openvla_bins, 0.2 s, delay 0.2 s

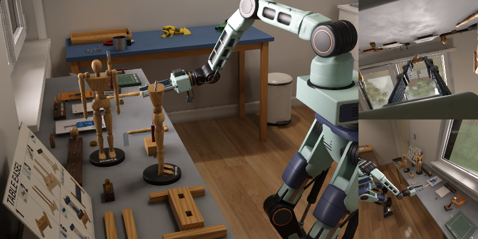R -138 -115 1961, -95 27 -11, 22 41 -89, 37. Base. Camera 723, -5 -93 -37

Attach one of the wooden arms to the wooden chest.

128 128 128 128 128 128 49 133 155 128
